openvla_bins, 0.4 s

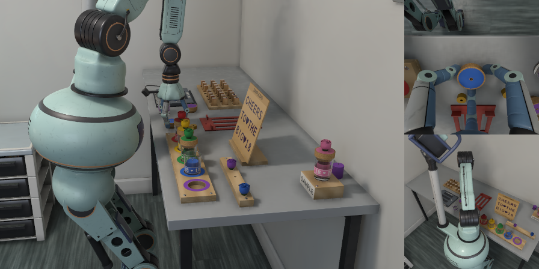R -110 -47 1675, 0 93 37, 36 -34 87, 46, tips 0 -31 147, 27 16 147, -26 15 147. Base. Camera 594, 1 -93 -37

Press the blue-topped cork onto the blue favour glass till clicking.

128 120 125 128 128 128 49 128 149 118 105 114 112 152 114 111 128 128 128
